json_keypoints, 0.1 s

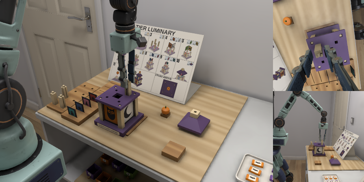R 489 -7 994, 0 0 -100, -100 -1 0, 33. Base. Camera -156 -507 1447, 69 50 -53, 57 -82 -3
{"arm": {"points": [488.2, -7.2, 1113.5, 515.3, -6.5, 993.6, 461.8, -6.8, 993.4]}, "base": [0.0, 0.0, 0.000]}

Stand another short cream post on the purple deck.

{"arm": {"points": [486.7, -3.4, 1141.4, 513.6, -2.7, 1021.5, 460.2, -3.0, 1021.4]}, "base": [-0.2, 0.0, 0.000]}
